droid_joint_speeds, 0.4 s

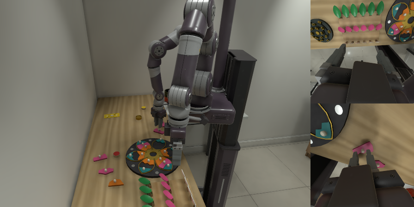R joints -17 25 81 84 0 -8 -33, 252 -128 860, -1 0 -100, 78 -63 -1, 26. L joints 70 -11 46 121 0 25 -70, 141 408 1097, 0 0 -100, 0 -100 0, 94. Torso joints 863. Base. Camera 161 970 1574, 9 -89 -45, -99 -10 0

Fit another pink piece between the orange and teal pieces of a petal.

[0.05, 0.34, 0.04, -0.28, 0.01, -0.10, -0.06, 0.73, 0.00, 0.00, 0.00, 0.00, 0.00, 0.00, 0.00, 0.00, 0.000, 0.000, 0.000, 0.000]
